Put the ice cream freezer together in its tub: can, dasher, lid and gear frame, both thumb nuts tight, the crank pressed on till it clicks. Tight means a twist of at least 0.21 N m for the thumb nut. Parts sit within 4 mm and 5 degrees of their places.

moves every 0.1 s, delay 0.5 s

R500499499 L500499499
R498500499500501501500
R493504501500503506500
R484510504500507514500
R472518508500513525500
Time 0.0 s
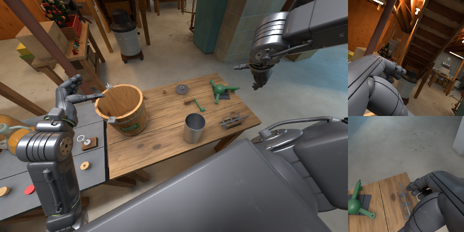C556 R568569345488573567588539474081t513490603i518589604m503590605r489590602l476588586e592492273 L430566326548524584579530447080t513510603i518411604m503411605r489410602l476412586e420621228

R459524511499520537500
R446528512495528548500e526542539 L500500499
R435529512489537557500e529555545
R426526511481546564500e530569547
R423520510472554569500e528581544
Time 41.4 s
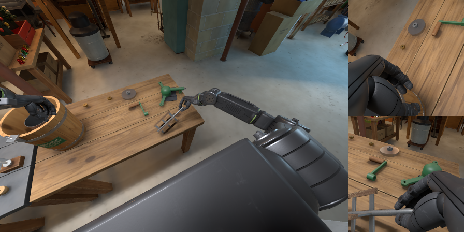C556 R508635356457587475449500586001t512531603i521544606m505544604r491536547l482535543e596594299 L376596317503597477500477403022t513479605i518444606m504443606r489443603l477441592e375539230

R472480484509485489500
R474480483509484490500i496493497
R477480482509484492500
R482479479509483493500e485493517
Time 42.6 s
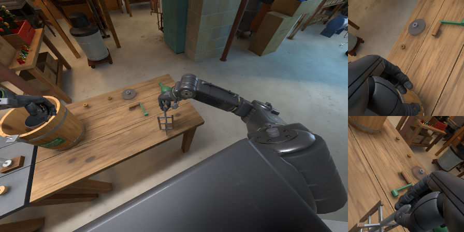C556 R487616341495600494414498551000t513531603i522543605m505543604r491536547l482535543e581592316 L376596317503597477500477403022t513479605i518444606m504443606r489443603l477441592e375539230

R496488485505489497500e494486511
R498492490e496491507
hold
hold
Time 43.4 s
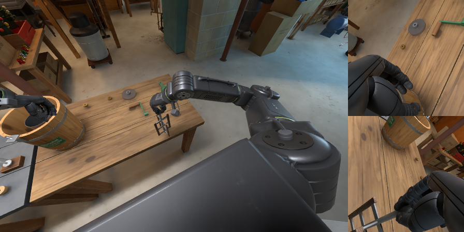C556 R483608330502600508403500524000t512532603i521544606m504542604r491536547l482535543e578582324 L376596317503597477500477403022t513479605i518444606m504443606r489443603l477441592e375539230

B520506530
B529510545
B537513557
B542515566
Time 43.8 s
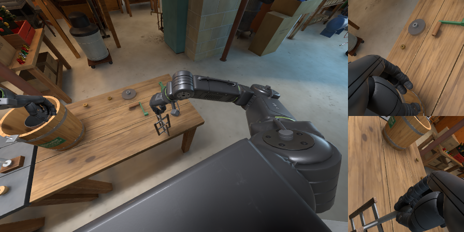C556 R483607330502600508403499524000t512532603i521544606m504542604r491536547l482535543e577581324 L376596317503597477500477403022t513479605i518444606m504443606r489443603l477441592e375539230

B545516571
B545517571
B542516568
B537514560
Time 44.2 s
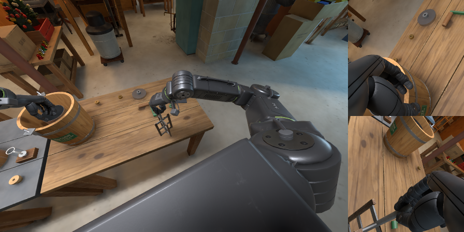C556 R482608330501600508403499524000t512532603i521544606m504542604r491536547l482535543e576582324 L376596317502597477500477403022t513479605i518444606m504443606r489443603l477441592e374539231

B531511548
B522507534
B511503518
hold
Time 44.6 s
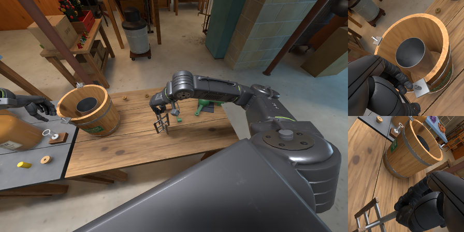C556 R483608330502600508403500524000t512532603i521544606m504542604r491536547l482535543e578581323 L376596317503597477500477403022t513479605i518444606m504443606r489443603l477441592e375539229

hold
hold
hold
hold
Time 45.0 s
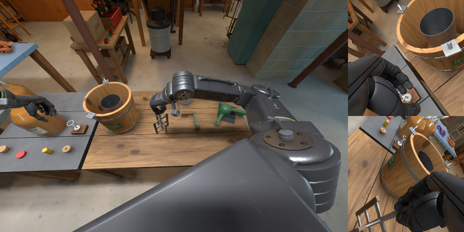C556 R483608329502600508403500524000t512532603i521544606m504542604r491536547l482535543e580581323 L377596316503597477500477403022t513479605i518444606m504443606r489443603l477441592e377539228

hold
hold
hold
hold
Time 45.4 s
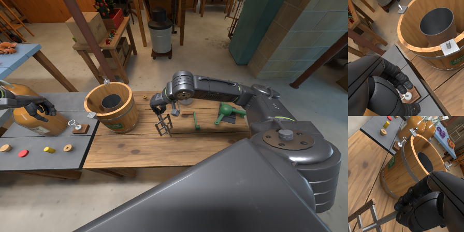C556 R483607330502600508403499524000t512532603i521544606m504542604r491536547l482535543e577581324 L376595317503597477500477403022t513479605i518444606m504443606r489443603l477441592e375539230

hold
hold
R497491503e496493506
R493481507e492483512
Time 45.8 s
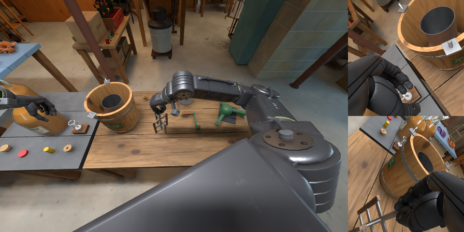C556 R483607330502600508403500524000t512532603i521544606m504542604r491536547l482535543e578581324 L376596317503597477500477403022t513479605i518444606m504443606r489443603l477441592e375539230

R488469513500500501500e487474517
R484460518e483464521
R481453521e480458522
R480450522500500501500e479456520
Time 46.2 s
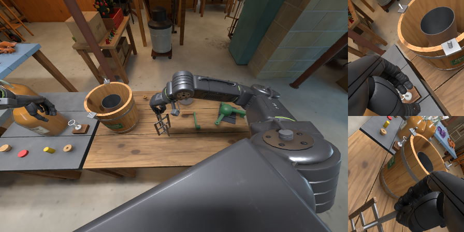C556 R483607330502600508403500524000t512532603i521544606m504542604r491536547l482535543e578581324 L376596317503597477500477403022t513479605i518444606m504443606r489443603l477441592e375539230

R479449522e480452517
R479449522499500501500e481450514
R480449523e479453512
R480449522500500502500e478455508
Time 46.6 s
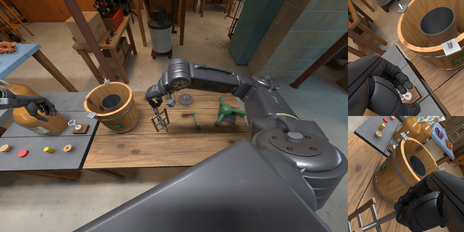C556 R478597335501600508403499524000t512533603i521544606m504542604r491536547l482535543e573571330 L376596317503597477500477403022t513479605i518444606m504443606r489443603l477441592e375539230

R480448523500500502500e477461506
R479447523e474460504
R479449522e473461502
R479450522500500501500e474460499
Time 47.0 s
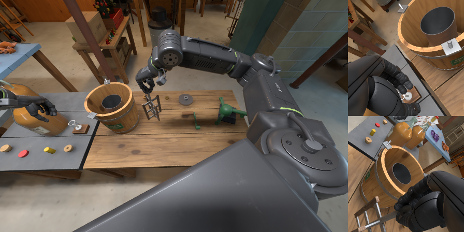C556 R471581343501600507403499524000t512533603i521544606m504541604r491536547l482535543e566556335 L376596317503597477500477403022t513479605i518444606m504443606r489443603l477441592e375539230

R476451521e470465498
R472453520500500502500e463467497
R465459518e457469495
R458467515e450474493
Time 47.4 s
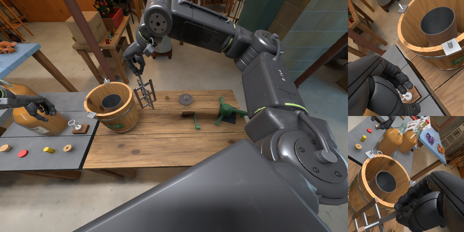C556 R464565351499600506403498524000t512533603i521544606m504541604r491536547l482535543e559543337 L376596317503597477500477403022t513479605i518444606m504443606r489443603l477441592e375539230

R451478510e446482491
R447488505e441490490
R444498500501501502500e441498489
R444506497e440502487
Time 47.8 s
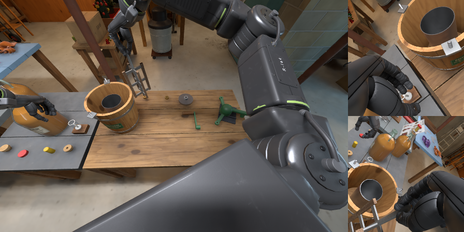C556 R455550357498600505403497524000t512533603i521544606m504541604r491536547l482535543e548532336 L376596317503597477500477403022t513479605i518444606m504443606r489443603l477441592e375539230

R444511495e441505483
R446515494500500501500e442506478
R452520494
R461525494
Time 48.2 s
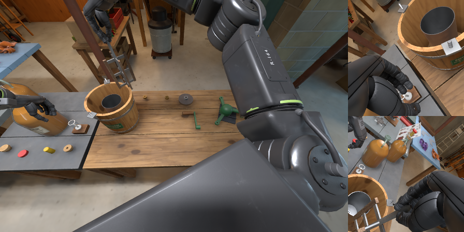C556 R439545361498600505403497524000t512533603i521544606m504541604r491536547l482535543e530527333 L377596317503597477500477403022t513479605i518444606m504443606r489443603l477441592e375539230

R475530496
R488533497
R497534499
R501534499
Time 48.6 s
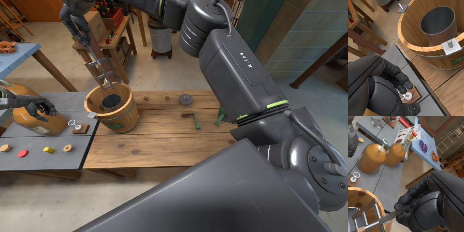C556 R421549359497600505403496524000t512533603i521544606m504541604r491536547l482535543e512528327 L377596317503597477500477403022t513479605i518444606m504443606r489443603l477441592e376539230

R502530499
R502525498
R501516498
hold
